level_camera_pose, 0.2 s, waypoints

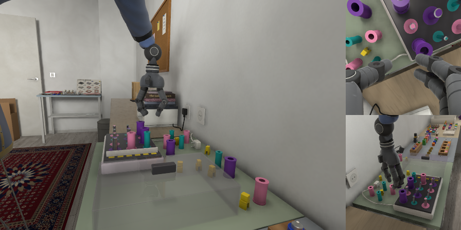R -94 145 839, -1 100 1, -98 -1 20, 40, tips 0 -32 177, 15 31 178, -15 31 178. Base. Camera 301, 1 18 98, 100 -4 0
R476536460499600501402499520040t500500500i500500500m500500500 B500500500

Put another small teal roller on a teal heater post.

R487540463499600500402499520040
